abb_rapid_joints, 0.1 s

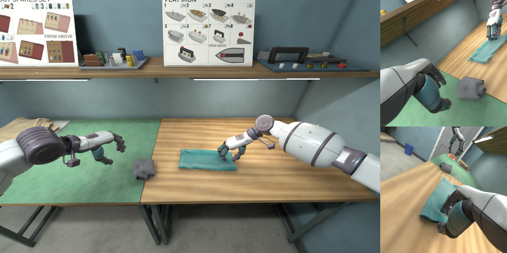R joints 87 50 -71 85 110 -61 -67, 736 -213 802, 1 10 -100, 5 99 10, 31, tips 22 34 152, 30 83 154, 6 86 153. L joints 46 75 -26 124 59 -45 20, 647 328 927, 19 -9 -98, -88 42 -21, 44, tips 22 -26 153, 30 -90 154, 6 -91 154. Torso joints 435. Base. Head 0 37. Camera 223 0 1403, 80 0 -60, 0 -100 0
T_ROB_R: MoveAbsJ [86.8,50.4,-71.1,85.3,109.9,-61.0,-67.1], vmax, fine, tool0;
T_ROB_R: g_MoveTo 30.6;
T_ROB_R: Set_thumb [22.0,33.8,151.9];
T_ROB_R: Set_index [30.0,83.5,153.6];
T_ROB_R: Set_middle [5.9,86.2,153.3];
T_ROB_L: MoveAbsJ [46.3,74.7,-26.5,123.7,59.0,-45.0,20.2], vmax, fine, tool0;
T_ROB_L: g_MoveTo 44.4;
T_ROB_L: Set_thumb [21.5,-25.7,153.2];
T_ROB_L: Set_index [30.0,-90.5,154.4];
T_ROB_L: Set_middle [5.6,-90.6,154.3];
Set_torso [434.7];
Set_base [0.0,0.0,0.0];
Set_head [0.0,37.1];

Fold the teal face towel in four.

T_ROB_R: MoveAbsJ [86.4,50.1,-71.0,85.2,110.1,-60.7,-67.3], vmax, fine, tool0;
T_ROB_R: g_MoveTo 14.2;
T_ROB_R: Set_thumb [22.9,45.1,149.5];
T_ROB_R: Set_index [30.0,75.6,152.1];
T_ROB_R: Set_middle [5.9,81.6,152.8];
T_ROB_L: MoveAbsJ [46.3,74.7,-26.5,123.7,59.0,-45.1,20.2], vmax, fine, tool0;
T_ROB_L: g_MoveTo 44.6;
T_ROB_L: Set_thumb [21.6,-25.5,153.3];
T_ROB_L: Set_middle [5.7,-90.5,154.3];
Set_base [0.0,-0.1,0.0];
